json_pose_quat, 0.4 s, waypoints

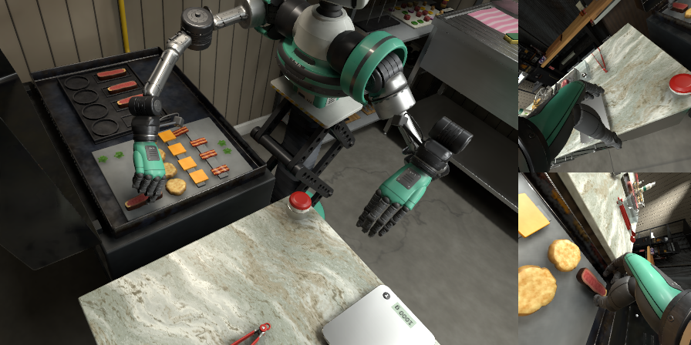R 668 47 47, 42 -3 -91, 7 100 -1, 28, tips 15 17 125, 15 76 125, 7 44 74, -10 40 66, -22 39 60. L 322 495 194, 0 0 -100, -100 0 0, 96, tips 15 12 123, 21 -106 124, 4 -106 125, -13 -107 122, -28 -104 102. Base. Camera 943 668 848, -52 -46 -72, -76 64 14
{"right": {"position": [0.668, 0.047, 0.047], "rotation": [0.215, 0.032, 0.976, -0.010], "gripper": 0.028, "thumb": [0.015, 0.017, 0.125], "index": [0.015, 0.076, 0.125], "middle": [0.007, 0.044, 0.074], "ring": [-0.010, 0.040, 0.066], "little": [-0.022, 0.039, 0.060]}, "left": {"position": [0.322, 0.495, 0.194], "rotation": [0.000, 0.707, -0.707, 0.000], "gripper": 0.096, "thumb": [0.015, 0.012, 0.123], "index": [0.021, -0.106, 0.124], "middle": [0.004, -0.106, 0.125], "ring": [-0.013, -0.107, 0.122], "little": [-0.028, -0.104, 0.102]}, "base": [0.000, 0.000, 0.000]}

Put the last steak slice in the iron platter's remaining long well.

{"right": {"position": [0.668, 0.048, 0.029], "rotation": [0.215, 0.040, 0.976, -0.012], "gripper": 0.020, "thumb": [0.015, 0.023, 0.125], "index": [0.015, 0.072, 0.125], "middle": [0.007, 0.044, 0.073], "little": [-0.022, 0.039, 0.059]}}
